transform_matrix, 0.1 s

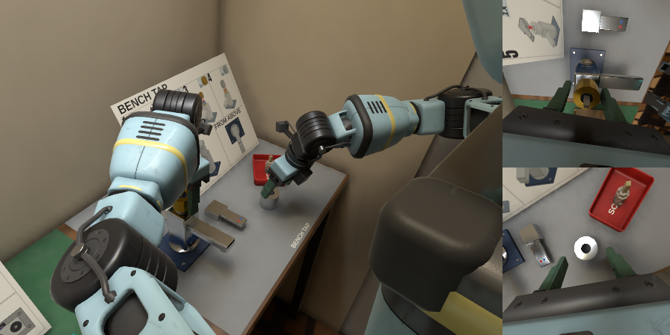R 466 -258 76, 35 0 -94, -2 -100 -1, 72. L 520 -12 138, 0 1 -100, -100 -9 0, 54. Base. Camera 79 288 654, 52 -59 -62, -70 -71 9
right matrix: 0.937 -0.019 0.349 0.466 -0.020 -1.000 -0.002 -0.258 0.349 -0.005 -0.937 0.076; gripper: 0.072
left matrix: 0.088 -0.996 -0.004 0.520 -0.996 -0.088 0.007 -0.012 -0.008 0.004 -1.000 0.138; gripper: 0.054
base: 0.000 0.000 0.000

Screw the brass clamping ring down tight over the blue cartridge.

right matrix: 0.937 -0.019 0.350 0.466 -0.020 -1.000 -0.002 -0.258 0.350 -0.005 -0.937 0.076
left matrix: 0.264 -0.964 -0.005 0.520 -0.964 -0.264 0.005 -0.012 -0.007 0.004 -1.000 0.138
